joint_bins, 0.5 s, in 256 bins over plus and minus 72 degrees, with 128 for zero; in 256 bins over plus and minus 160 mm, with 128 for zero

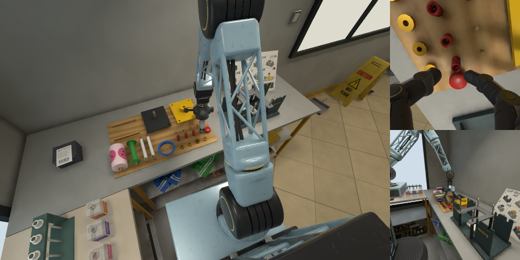R joints 4 35 -4 121 5 25 7, 599 -69 90, -1 0 -100, 95 -32 -1, 36, tips 0 -34 176, 30 123 159, 0 25 178, -30 125 157. Torso joints 545. Base. Head -19 53. Camera 11 179 888, 57 -20 -80, -33 -94 0

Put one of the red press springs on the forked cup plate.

128 129 128 128 128 128 128 54 128 131 130 128 129 127 128 136 130 128 130 127 128 128 128 128 128 128
